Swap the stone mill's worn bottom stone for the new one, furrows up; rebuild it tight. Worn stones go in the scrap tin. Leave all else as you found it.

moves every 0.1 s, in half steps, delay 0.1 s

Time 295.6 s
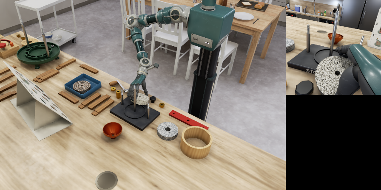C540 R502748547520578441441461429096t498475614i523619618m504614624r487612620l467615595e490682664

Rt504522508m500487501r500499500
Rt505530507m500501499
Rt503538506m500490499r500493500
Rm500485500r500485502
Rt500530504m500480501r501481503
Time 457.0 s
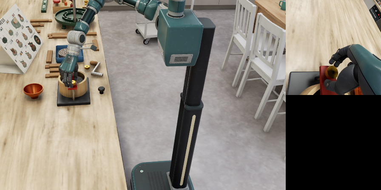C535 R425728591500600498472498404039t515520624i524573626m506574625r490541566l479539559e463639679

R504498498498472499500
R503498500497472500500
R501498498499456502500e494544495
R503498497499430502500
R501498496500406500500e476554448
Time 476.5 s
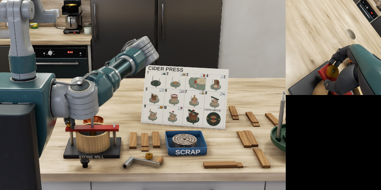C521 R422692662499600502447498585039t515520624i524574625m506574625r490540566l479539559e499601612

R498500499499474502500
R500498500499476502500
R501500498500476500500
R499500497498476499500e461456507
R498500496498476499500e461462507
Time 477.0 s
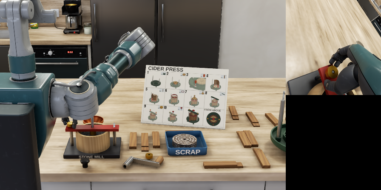C521 R422692662498600501429498570039t515520624i524574625m506574625r490540566l479539559e496593611

R497498501500476500500e486490503
R496500500502472501500e532542498
R494500494499462502500
R498500492499452502500
R500498496499446502500e557628487
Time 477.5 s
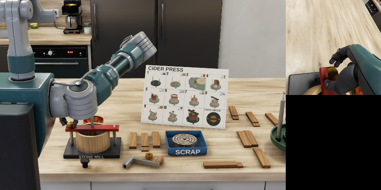C521 R422692663498600500411499545039t515520624i524574625m506574625r490540566l479539559e502604610

R498496496502444501500
R497498498502432501500
R496496500501414503500
R497498498501398503500e444550536
R498498499501388503500
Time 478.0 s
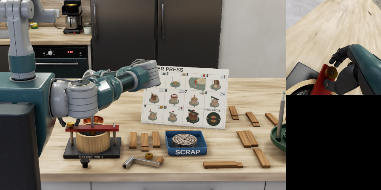C521 R422692663498600499400498491039t515520624i524574625m506574625r490540566l479539559e503621611

R498498499502382501500e396520554
R498500499500380500500
R498496499500380500500e376504545
R498498499501380498500
R500498500501380498500e386492523
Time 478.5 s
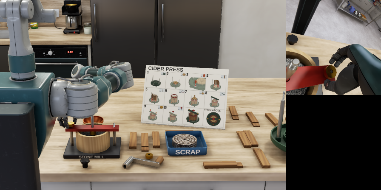C521 R422692662498600498455497411039t515520624i524574625m506574625r490540566l479539559e479626623

R500498500501380498500
R502496501501396498500
R501498498502438497500
hold
hold
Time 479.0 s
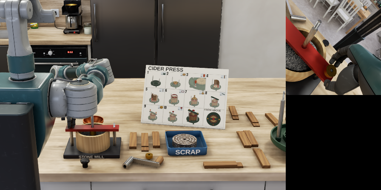C521 R421692662500600498532498405039t515520624i524574625m506574625r490540566l479539559e460625626

R500498500
Rt500504500i500496500m500496500
Rt500505500i500491500m500491500
R499500497500502500500i500496500m500496500
R499500497500504500500t499504500i500495500m500496500
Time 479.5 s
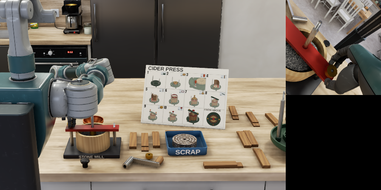C521 R422692662501600498532498405030t516524624i524569625m506569625r490540566l479539559e460624626

R498500499500522500500t499504500i500501500m500501500e500500500
R497500498501562498500
R497500498503600499500t500501500i499498500m500498500
R499500495501616498500t502513496i498490498m500491497r500500499l500500499e589512483
R500498493500618500500t503529489i498482495m500484494r500500497l500500497
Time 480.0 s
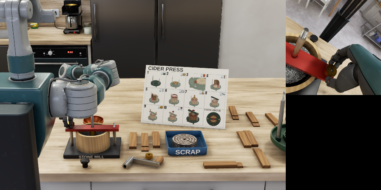C521 R422692663501600498484499401026t515527624i524569626m506568625r490540566l479539559e465626626

R499498495500620500500t506541480i497477492m499480491l501500497e612498469
R497498493500620500500t506539482i497480493m499484493r500500497
R495498492501620498500t507537483i497480493m499484493r500500497l501501497e609486453
R493498491501616498500t507533486i498482494m500486495e597476451
R492498490500608500500t506528489i498485495m501489496r500500497e578466455
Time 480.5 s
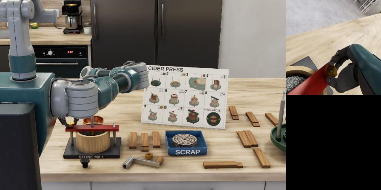C521 R423692663500600499407499465021t513529624i524566625m505564624r490540561l479539555e493625617

R492500490500598500500t506523492i498488496m501492497r500500497l500500498
R492500490500578500500t505518495i498491498m501495498l500500498e529442478
R493500491501558498500t505513497i499494499m500498499r500501497l500500498
R493502491501544498500t506511497i499496499m500498499l500501498
R493502491501540498500t506510498m500499500
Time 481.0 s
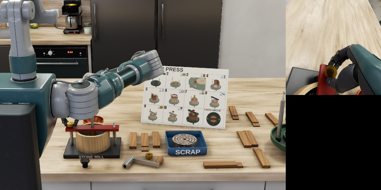C521 R423692663499600500406499534023t512527624i523565625m506564624r491541557l479540552e505612610

R493502491501540498500t506511498r499501499
R494502494501540498500t506517496i500494499m500497499r499502500l500501500
R494502494501536498500t507524492i499491497m500493497e459440510
R493502491501534498500r500501500e486480503
R493504491500532500500t507521494e515522498
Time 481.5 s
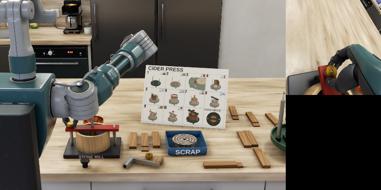C521 R422692663498600500422498563022t513527624i524565625m506564624r490543557l478542551e498596611

R492502493500532500500t507522494i499490498e528548496
R491502495501532498500t507525492i499489497m499492497e531558495
R490502494501532498500t507524492e523556497
R490502494501534498500t507521493i499491497m500494498r500501499e517552499
R491502495501554498500t507519495i499492498m500495499
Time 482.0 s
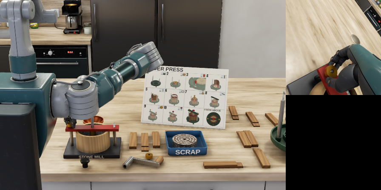C521 R423692663498600501444499583022t513527624i524565625m505564624r490543556l478542551e503605610

R491502495502584497500
R490500497502608497500e444536539
R490500497502616497500t506518495m500495498e426528547
R491500499502618497500t506516495i499492498m500496498e410528549
R491500499502620497500t506515496i499493498m500497499
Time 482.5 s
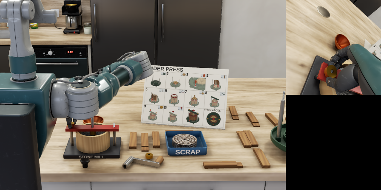C521 R422692662499600501531499595023t514527624i524565625m506564625r490543556l478542551e491616618

R493500500502620497500i499494498e399520540
R493498500502618497500t507517495i499493498m500496499
R495498501500618496500t507520494i498491498m500494498e406508525
R493498503500620496500t507522493i498490497m500493497e413510518
R493496503502602497500t507522493i498488497m500492497e430500512
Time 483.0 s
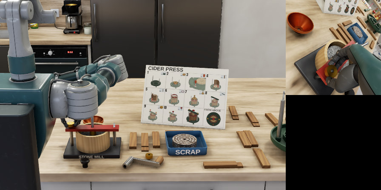C521 R422692662501600500595499531022t514528624i523566625m505565625r490543556l478542551e472620625

R496498502501572498500t507522493e454492507
R497498501501550498500e467484504
R497496501501544498500e472488504
R497498501501542498500t506520493
R499498502500540500500t505519494
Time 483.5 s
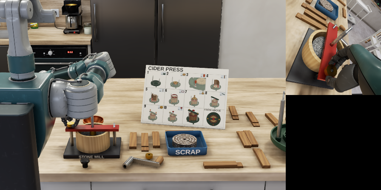C521 R421693662502600500596498474022t515529624i523568626m505565625r490543556l478542551e461619626

R499498502500526500500t505518494i499487496m501493497
Rt504517495e466440498
Ri499488497
Rt504516495
R501498503
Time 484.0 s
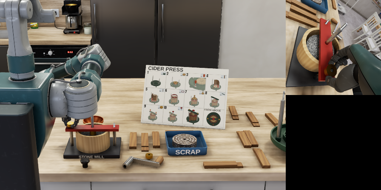C521 R421693662501600500591498459022t516529624i524567626m506565625r490543556l478542551e455612626

Rt502512497i499492498m500495499
R501498503501498498500t501504499i500498499m500499499
Rt500499500i500501500m500501500
R501498503501496498500i500502500m500501500
R502498501500484500500t501498500i500502500m500502500
R501498498500444500500t501498500i500502500m500502500
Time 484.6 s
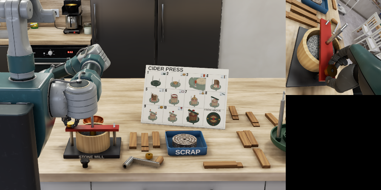C521 R421693662502600500592498460026t515527624i524569626m506567625r490543556l478542551e455612626

R501498498500404500500t501493500i500505500m500506500r500499502l500499501
R500498496500384500500t500493500m500506500r500498503e548472494
R499500495499380502500t499495500r500498507l500498505e572492492
R499500497499382502500i499500500m500501500r500500505l500499504
R500500500499382502500r500499503
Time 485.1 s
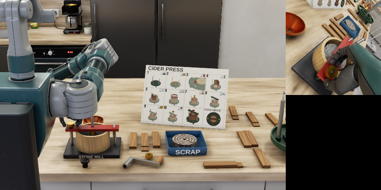C521 R421692662501600501594498535039t516520624i524574626m506574625r490541559l478540553e465607625

R498498499499382502500r500500502l501499503e581466474
R496500495499382502500l501499503
R496500495501382503500r500500502e605498460
R498500496501382503500r500500502l500500502
R501502498499382502500
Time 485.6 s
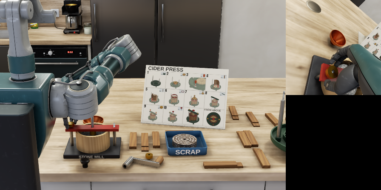C521 R421692662500600501517499599039t515520624i523574626m506574625r490541564l479539558e487602618

R500500500499390502500r500499501e548472466
R498498503501422503500r500499501
R496498502501456503500
R497500501499474502500
R498500499499478502500
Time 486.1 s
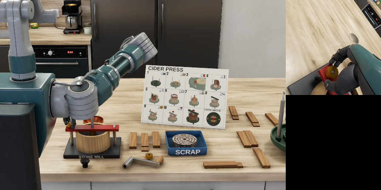C521 R421692662499600501440498580039t515520624i523574626m506574625r490540566l478539560e497596612

R501500498499478502500
R499500497500478500500e465458505
R499498497500478500500e459458506
R498498496498478499500e469472505
R498500499500478500500e499502502
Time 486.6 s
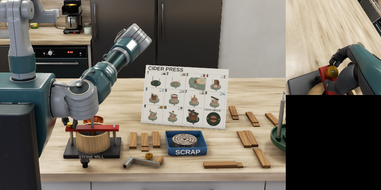C521 R422692662498600501427498568039t515520624i523574626m506574625r490540566l478539560e492589612

R496500500500476500500e529536499
R494502494500466500500
R495500492499454502500
R500498496499448502500
R499496497501448503500e525584496
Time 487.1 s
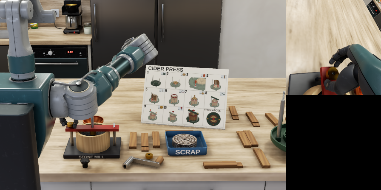C521 R421693662499600500412499547039t515520624i523574626m506574625r490540566l478539560e501602611

R495496497502442501500
R495498497502424501500
R497498498501404503500e457558530
R500498500501390503500
R497498501501384503500
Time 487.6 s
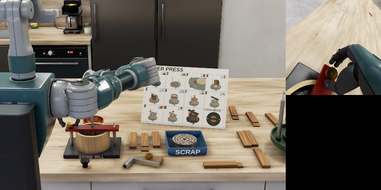C521 R422692662498600499401498490039t515520624i523574626m506574625r490540566l478539560e501620613

R498500499500380500500e390522548
R498498499500380500500
R500496500501380498500e374500539
R501498498501380498500
R500498500503380499500e395492519
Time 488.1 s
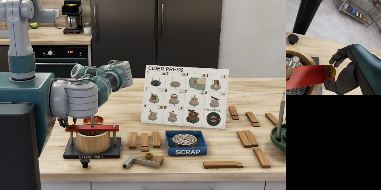C521 R422693662498600498457497410039t515520624i523574626m506574625r490540566l478539560e475625624

R501500498501384498500
R501498498502420497500
hold
hold
R502500501501500498500
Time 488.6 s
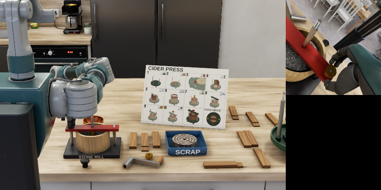C521 R421692662500600498532498405039t515520624i523574626m506574625r490540566l478539560e460624626

hold
hold
Rt500502501i500496500m500498500
R498498496t500507501i500494500m500495500
R498498496501502498500t500505500i500494500m500495500
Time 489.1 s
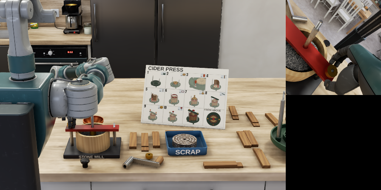C521 R422692663501600498532498405038t515520624i523573626m506574625r490540566l478539560e459624626

R499498497500512500500t500506500i500494500m500495500
R499500497500550500500t500505500i500498500m500495500e517506499
R498500496501590498500t500506499i500496499m500498499
R498500496501614498500t502517495i499490497m500493497r500500498l501501498
R498500496500620500500t503527490i498485495m500488495r500500497e601508479
